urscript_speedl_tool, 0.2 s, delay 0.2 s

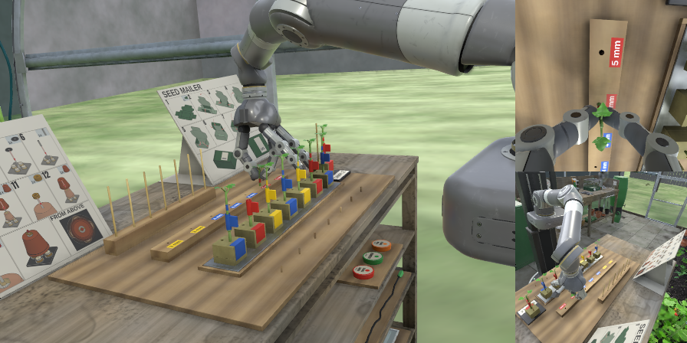R -22 314 1159, -2 99 -16, 88 -6 -48, 1, tips 0 -14 176, 30 123 158, 0 10 179, -30 123 158. Camera 381, -2 26 96, 100 8 0

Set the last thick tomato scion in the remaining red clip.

speedl(in_tool([0.000, 0.000, -0.003, 0.00, 0.00, 0.00]), a=5)
rq_move(255)
set_thumb([0.000, 0.000, 0.000])
set_index([0.000, -0.025, 0.021])
set_middle([0.000, 0.000, 0.000])
set_ring([0.000, -0.025, 0.021])
